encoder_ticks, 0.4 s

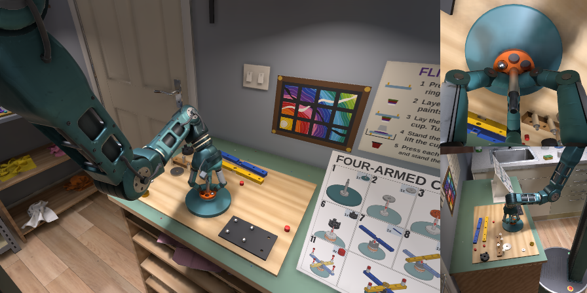R joints -32 15 87 -41 -107 -89, 430 138 48, 0 0 -100, -35 94 0, 8, tips 0 -12 136, 11 6 136, -11 7 136. Torso joints 767. Base. Camera 115 -361 547, 51 70 -50, 80 -59 -1
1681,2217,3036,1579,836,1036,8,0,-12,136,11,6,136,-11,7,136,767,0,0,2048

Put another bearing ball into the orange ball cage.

1681,2217,3037,1579,836,1036,9,0,-13,136,12,6,136,-12,7,136,767,0,0,2048
